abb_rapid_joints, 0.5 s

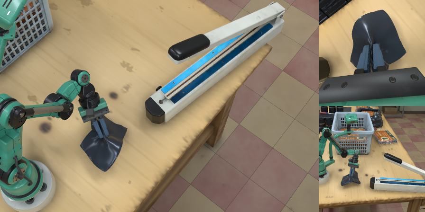R joints -51 24 147 -35 109 -64, 222 120 80, 21 -59 -78, -95 -33 -1, 6. Camera 348 -358 1244, 3 42 -91, 100 -9 -1
MoveAbsJ [-50.9,24.1,146.7,-34.6,108.8,-63.8], vmax, fine, tool0;
g_MoveTo 5.8;

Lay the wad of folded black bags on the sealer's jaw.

MoveAbsJ [-56.1,24.1,126.8,-44.0,102.7,-74.8], vmax, fine, tool0;
g_MoveTo 4.3;
